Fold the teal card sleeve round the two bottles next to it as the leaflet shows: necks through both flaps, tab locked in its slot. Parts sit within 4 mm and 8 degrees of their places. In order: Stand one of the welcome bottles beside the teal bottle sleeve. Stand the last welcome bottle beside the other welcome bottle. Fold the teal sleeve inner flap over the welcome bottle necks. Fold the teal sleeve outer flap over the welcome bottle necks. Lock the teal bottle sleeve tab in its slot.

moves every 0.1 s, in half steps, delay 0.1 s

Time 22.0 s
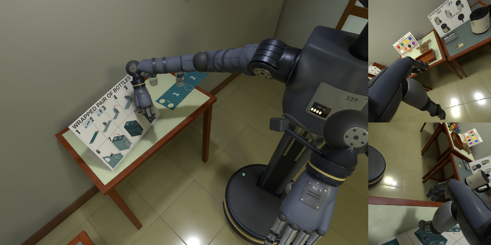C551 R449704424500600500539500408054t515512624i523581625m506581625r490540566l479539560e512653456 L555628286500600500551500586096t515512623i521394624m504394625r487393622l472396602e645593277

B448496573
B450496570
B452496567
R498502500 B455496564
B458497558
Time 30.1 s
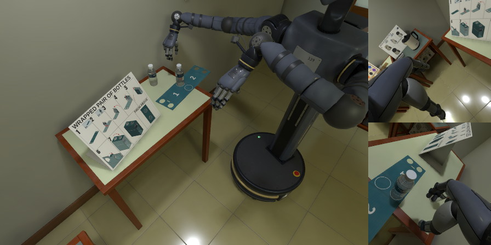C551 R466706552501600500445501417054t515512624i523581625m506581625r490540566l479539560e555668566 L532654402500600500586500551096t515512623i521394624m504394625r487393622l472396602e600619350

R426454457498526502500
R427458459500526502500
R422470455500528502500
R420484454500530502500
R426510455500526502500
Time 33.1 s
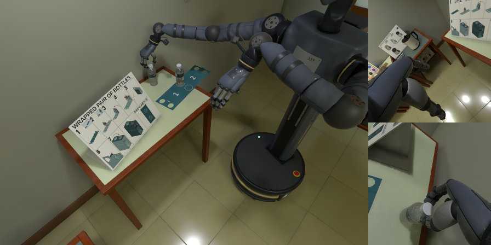C551 R436712535500600500418500443027t515523624i524565626m506565625r490540566l478539560e532668542 L532654402500600500586500551096t515512623i521394624m504394625r487393622l472396602e600619350

Ri500502500m500496501
Rt500505499i499496499m500499499
Rt500510498i499494498m500498498r500500498l501500498
Ri499494499r500500497
Rm500497498l501500497
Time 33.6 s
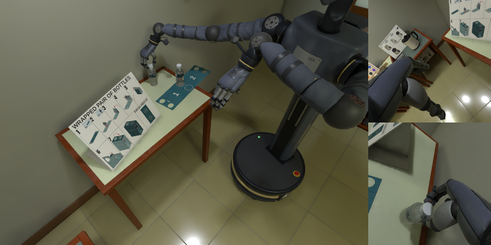C551 R436713535500600500418500443024t515524624i524564625m506564625r490540564l479539558e532668542 L532654402500600500586500551096t515512623i521394624m504394625r487393622l472396602e600619350

Rt501510498i499495499m500496499r500500497
Rt501512497i499494498m500495498r500500497l501500498
Rt501512498r500500497l500500498
Ri499493498r500500497l500500498
R500496500l500500498
R500480498r500501497l500501498
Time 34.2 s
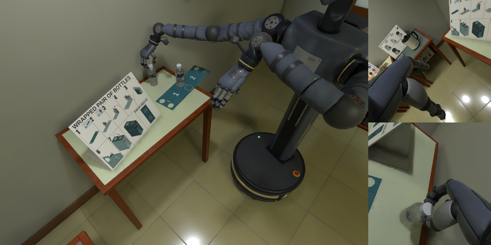C551 R436712535500600500418500443023t515525624i523564625m506564624r490540560l479539554e532668542 L532654402500600500586500551096t515512623i521394624m504394625r487393622l472396602e600619350

R498464490
R495456466500496500500t502514496m500494498l500501498
R495454444500492500500t502516496i499492498m500493498r500501499
R514462431498490500500t502517495i499491497l500501499
R542472435500488500500i499490497m499492497r500501499l500501499
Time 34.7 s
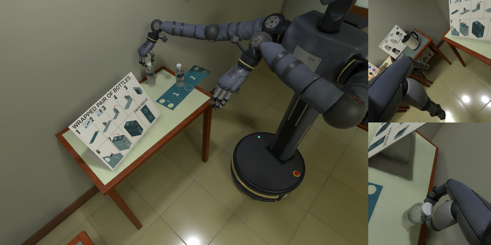C551 R435703526500600500420500440023t515525624i524564626m506564625r490541557l478541552e531667541 L531654402500600500586500551096t515512623i521394624m504394625r487393622l472396602e600619350

R570484453500488500500r499501499
R586490470498488500500r499501499
R594494479498490500500
R596496481500490500500e565484577
R596498479500490498500
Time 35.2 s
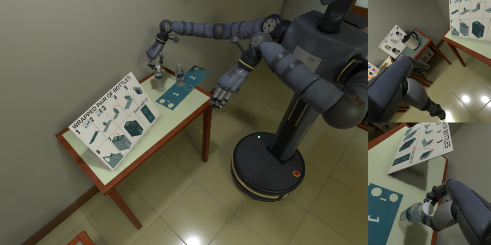C551 R458701515499600501427500431022t515526624i524564625m505563625r490542556l478542551e547669559 L532654402500600500586500551096t515512623i521394624m504394625r487393622l472396602e600619350

R594498479498488498500
R594498479498488498500e557504540
R595498483500490498500e556532524
R592504496500488498500e561550515
R587510511500488498500e566554510
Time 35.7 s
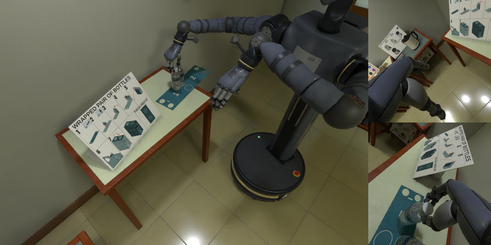C551 R481701510500600500434500425022t515526624i524564625m505563625r490542556l478542551e564674569 L532654402500600500586500551096t515512623i521394624m504394625r487393622l472396602e600619350

R564520537500488498500e564548506
R539528557500490500500e555536504
R520528553500492498500
R510518539500494498500
R505508519
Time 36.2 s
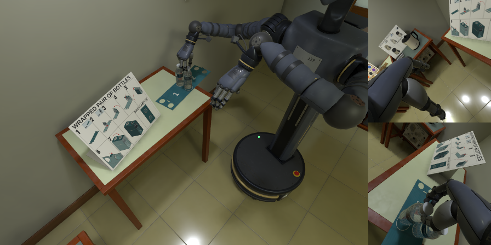C551 R494707520500600499441499419022t515526624i524564625m505563625r490542556l478542551e576683569 L532654402500600500586500551096t515512623i521394624m504394625r487393622l472396602e600619350

R503502506
R500498500502500500500
hold
hold
hold
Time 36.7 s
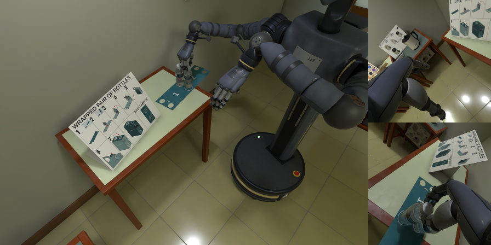C551 R495708522500600500442500419022t515526624i524564625m505563625r490542556l478542551e577683569 L531654402500600500586500551096t515512623i521394624m504394625r487393622l472396602e600619350

R502498500
hold
hold
hold
hold
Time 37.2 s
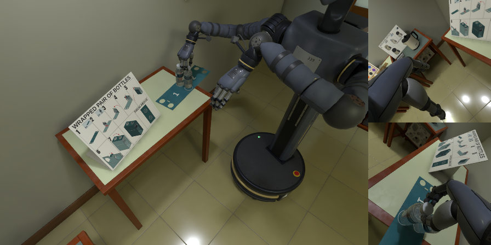C551 R495708522500600500442500419022t515526624i524564625m505563625r490542556l478542551e577683569 L532654402500600500586500551096t515512623i521394624m504394625r487393622l472396602e600619350

hold
R500500500
R500504500
R500506500
R500506500
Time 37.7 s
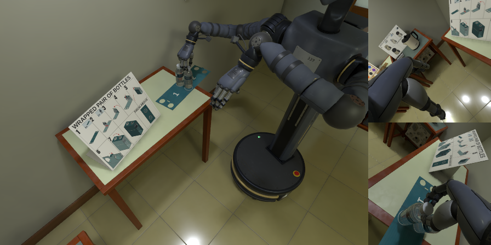C551 R495709522500600500442500419022t515526624i524564625m505563625r490542556l478542551e577683569 L532654402500600500586500551096t515512623i521394624m504394625r487393622l472396602e600619350

R500506498
R500506498
R502504500
R502504500
R500502500
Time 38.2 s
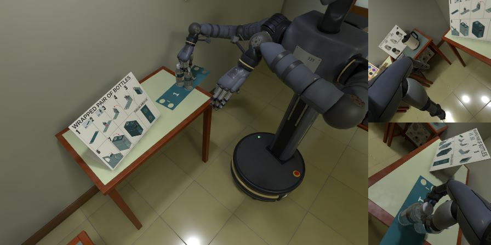C551 R495711522500600500442500419022t515526624i524564625m505563625r490542556l478542551e577684569 L531654402500600500586500551096t515512623i521394624m504394625r487393622l472396602e600619350

R500502500
hold
hold
R502502500t500512497i498492497m501495498
Rt500504499i499497499m500498499
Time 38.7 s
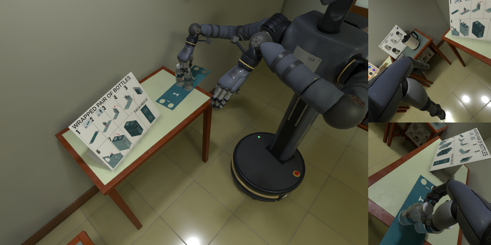C551 R494712522500600500442500419022t515526624i524564625m505563625r490542556l478542551e578684569 L532654402500600500586500551096t515512623i521394624m504394625r487393622l472396602e600619350

Rt500499500i500501500m500501500
R500500500t500499500i501503500m499502500
Rt500498500i500504500m500504500
Rt500496500i500504500m500504500
Rt500488500i500513500m500514500r500500503l501498504
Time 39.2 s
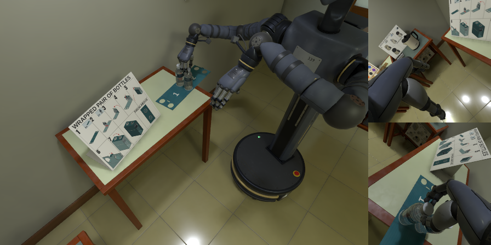C551 R494712522500600500442500419029t515523624i524567625m505566625r490542556l478542551e578684569 L532654402500600500586500551096t515512623i521394624m504394625r487393622l472396602e600619350

Rt500489500i500514500m500514500r500499504l500499503
Rt500493500m501511500r500498507l501498506
Rr500500504l500499503
Rr500500504l500500503
Rl500500502
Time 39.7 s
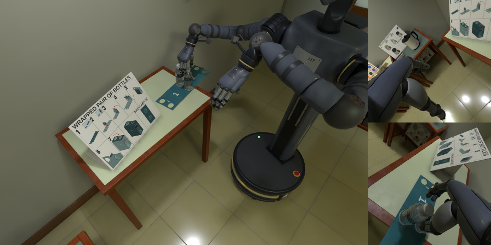C551 R494712522500600500442500419054t515512624i524581625m506581625r490541563l478539557e578684569 L532654402500600500586500551096t515512623i521394624m504394625r487393622l472396602e600619350

Rr500500502
Rr500500502
R500498500l501500501
R500494500r500499501l501500501
R500490500
R502482500
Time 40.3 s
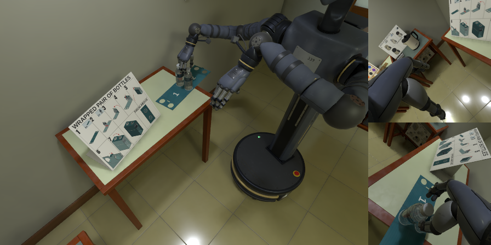C551 R494711522500600500442500419054t515512624i524581625m506581625r490540566l479539559e577684569 L532654402500600500586500551096t515512623i521394624m504394625r487393622l472396602e600619350

R502476500
R500472500
R500472498
R500482500
hold
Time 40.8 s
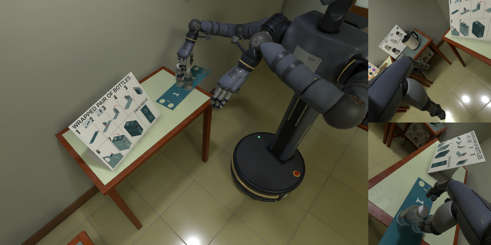C551 R495705522500600500442500419054t515512624i524581625m506581625r490540566l479539559e576682570 L532654402500600500586500551096t515512623i521394624m504394625r487393622l472396602e600619350

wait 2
Ri499501500m500499500
Rt500495501i498507501m499490497
Rt500486501i495513501m498471480
Rt500481499i494519499m499466462
Rt500482498i494517498m501476457
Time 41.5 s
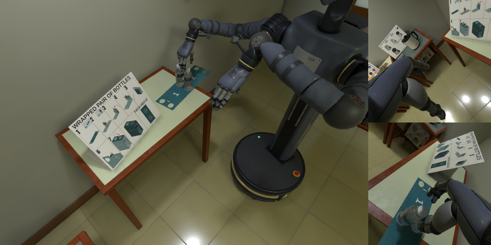C551 R495705522500600500442500419058t515502625i521592626m504559612r490540566l479539559e576682570 L532654402500600500586500551096t515512623i521394624m504394625r487393622l472396602e600619350

Ri496510498
Rm501499489
Rm501500496
Rm500500498
R497492492500502500500t500508501i499493501
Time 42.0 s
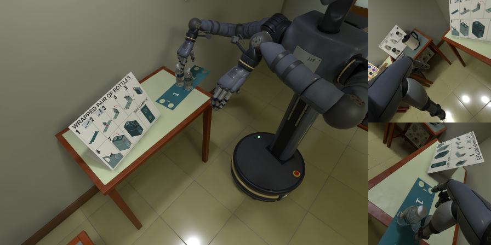C551 R494705522500600500442500419072t515488623i515605624m506544575r490540566l479539559e576682570 L532654402500600500586500551096t515512623i521394624m504394625r487393622l472396602e600619350

R489482481500504500500t500511501i499485501
R477470469500506500500t500513501i500484497
R467458455500510500500t500511497i500487491
R459468444498512502500t500511490i501487483
R451498433498514502500t501513483i501490486
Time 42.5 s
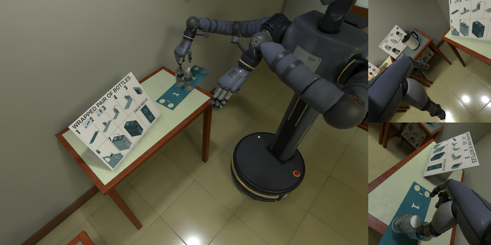C551 R487697512500600500436500423040t515507621i515581615m506544575r490540566l479539559e566674570 L532654402500600500586500551096t515512623i521394624m504394625r487393622l472396602e600619350

R453534434498516500500t501509486i502490492e450450494
R459560444498516500500t501511491i502490498e462470490
R464576451498514502500t501511497i501489500e468504479
R464580453498514502500t501511499i500495500e472540464
R466582453498514502500t500505500i499500500
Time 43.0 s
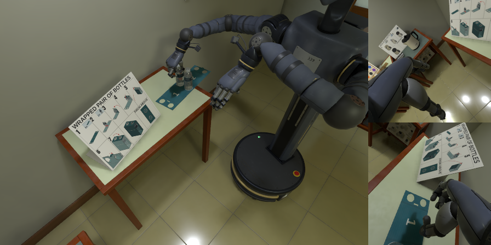C551 R477710499500600500427500432017t517523607i517567608m506544574r490540566l479539559e554670565 L532654402500600500586500551096t515512623i521394624m504394625r487393622l472396602e600619350

R468582450498512502500t499498499i500498499m500500499r500500499
R468582450498512502500t500498500i500498500m501500500r501500500
R468582450498512502500t500502500m501500500r500500501
R471578454500512500500m500500501r500500501
R473572458500512500500t501504500
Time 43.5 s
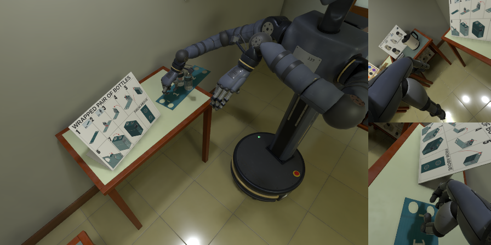C551 R468732486500600499419499441013t517526607i517565608m507544574r490540566l479539559e549687549 L532654402500600500586500551096t515512623i521394624m504394625r487393622l472396602e600619350

R478558465498510502500t501502499i501496499m499500499r500500499
R486544474498506502500t501502500i500499500m499500500
R491526483500504502500t500502499i500497499m500500499
Rt500501500i500502500m500500501
hold
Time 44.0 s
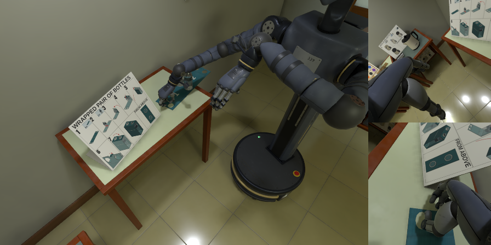C551 R463744479499600499415499447008t518530606i518563607m506543574r490540566l479539559e548693540 L532654402500600500586500551096t515512623i521394624m504394625r487393622l472396602e600619350

R500500500t500499501r500500501
hold
Re505512491
Re515530477
Re521542464
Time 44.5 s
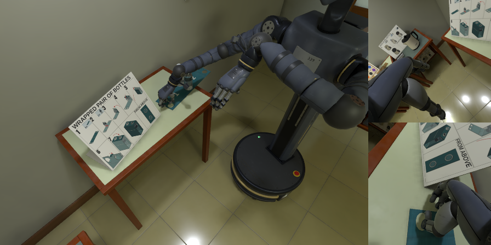C551 R463744479499600498415498447010t518529607i518565607m506543575r490540566l479539559e549696538 L532654402500600500586500551096t515512623i521394624m504394625r487393622l472396602e600619350

Re523544456
Re523542450
Re520540446
Re518536445
R500500500e517530441
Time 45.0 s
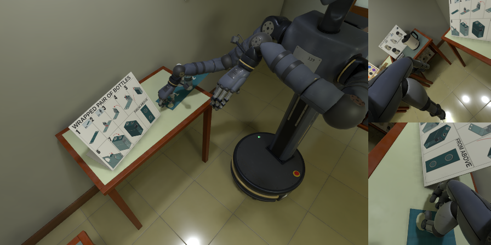C551 R463744479499600498416498447010t518529607i518565607m506543575r490540566l479539559e555708524 L532654402500600500586500551096t515512623i521394624m504394625r487393622l472396602e600619350

Re510518458
hold
hold
hold
R500512500
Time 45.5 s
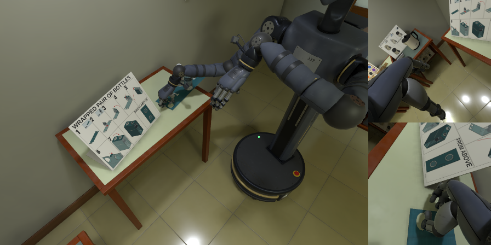C551 R463744479499600499416498447010t518529607i518565607m506543575r490540566l479539559e556710519 L532654402500600500586500551096t515512623i521394624m504394625r487393622l472396602e600619350

R500526500
R502530500
R502524500
R502520500
R500514500
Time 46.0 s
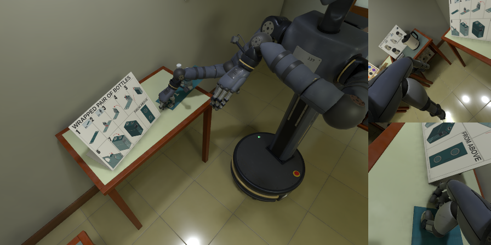C551 R463751479499600499415498447010t518529606i518565607m506543575r490540566l479539559e558711518 L532654402500600500586500551096t515512623i521394624m504394625r487393622l472396602e600619350

R500508500
hold
hold
Rt500504500i500496500
Rt500505500
Ri500496500
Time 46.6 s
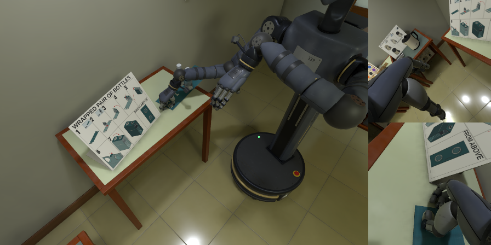C551 R463751479499600499415498447006t517531606i518562607m506543575r490540566l479539559e558711518 L532654402500600500586500551096t515512623i521394624m504394625r487393622l472396602e600619350

Rt500498501i500496501
Ri500496501
Ri500496500
Rt500499500i500495500
hold
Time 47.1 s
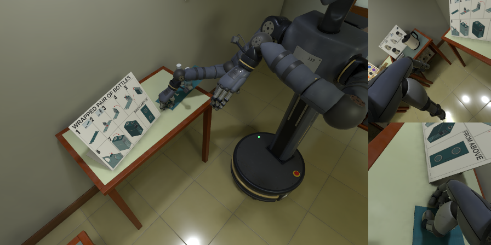C551 R463751479498600498416498447004t517530606i519556607m506543575r490540566l479539559e557711518 L532654402500600500586500551096t515512623i521394624m504394625r487393622l472396602e600619350

Ri500496500
Ri500496500
Rt500501500i500499500
Rt501503499i501498499m500500498r500500498l500500499
Rt501506498i501497498m500500497r500500497l500500497
Rt501506498i501495497m500500497r500500497
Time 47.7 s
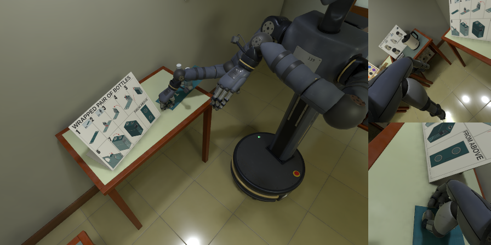C551 R463751479499600498415498447002t517532606i519554607m506543573r490540565l479539559e558711518 L532654402500600500586500551096t515512623i521394624m504394625r487393622l472396602e600619350

Rm500500497r500500497l501501497
Rm500500497r500500497
Rm500500497r500500497l501501498
hold
Rm500500497r500500497l500500498
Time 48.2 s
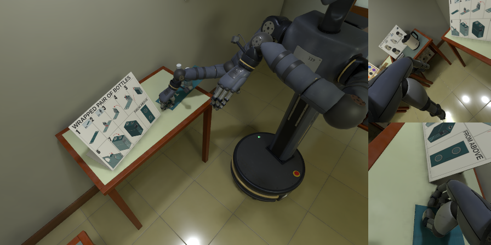C551 R463751479499600499416498446001t517534606i519555608m506543568r490540561l479540554e558711518 L532654402500600500586500551096t515512623i521394624m504394625r487393622l472396602e600619350

R500506498t501505497i501492496m500500497l500500498
R500496498498500500500t501505496i501491495m500500497r500501497l500500498
R500486500494500503500t502506496m500500497l500501498
R500470502491502505500m500501498
R503458504487502510500r499501499
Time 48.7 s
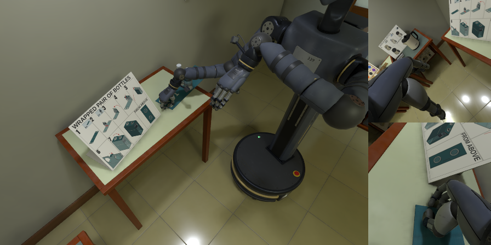C551 R463748479497600495416494446001t517534607i519555608m506544564r490541557l479541551e559711520 L531654402500600500586500551096t515512623i521394624m504394625r487393622l472396602e600619350

R505452507485500510500
R507450509483500511500
R510450513483500511500m500501499r500502499
R511452517484500513500e524510512
R513452518484502513500e526510512
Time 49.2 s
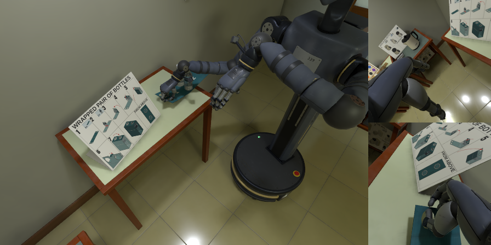C551 R464734481485597480418477448001t517533607i519554607m506545563r490543556l478541551e564713524 L531654402500600500586500551096t515512623i521394624m504394625r487393622l472396602e600619350

R515454520481502511500e527506516
R516454524481500511500e525504518
R518458526483500511500
R518460527483500511500
R518464527483500511500i502493496
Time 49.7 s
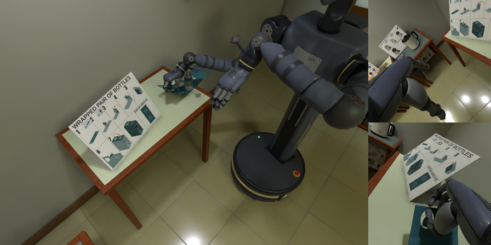C551 R468722487475590465421460454001t517533607i519554607m506545562r490543556l478541551e572714529 L532654402500600500586500551096t515512623i521394624m504394625r487393622l472396602e600619350

R518470524485500508500
R515478518489500506500t501505496i501495498
R507488509t500502499i499499500
Rt500499501i498501501
R500500500t501497500i499503500
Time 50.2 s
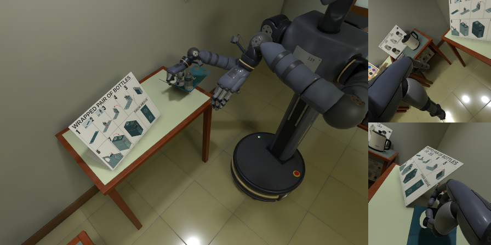C551 R471717491470586458423452457001t516534608i520553607m506545562r490543556l478541551e576715531 L532654402500600500586500551096t515512623i521394624m504394625r487393622l472396602e600619350

Rt501496500i499505500
Ri499508501m500499504r500499502l500499502
Rt500500499m500499506r500498506l500498505
Rm500500506r500499504l500499504
R500500498t500498499i499505500m500500506r500497504
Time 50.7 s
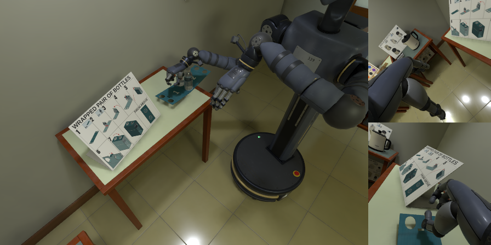C551 R471717491470586458423452457007t517531607i518562608m506544568r490541561l478540555e576715531 L532654402500600500586500551096t515512623i521394624m504394625r487393622l472396602e600619350

R493504493506500497500t499489500i498513500m500500505r500498504l500500502
R486508488511500492500t499491499m500500502
R477512479517500489500t499492500m500499503
R470518474522500484500t500497500r500501501l501500502
R470522476526500482500r500501501
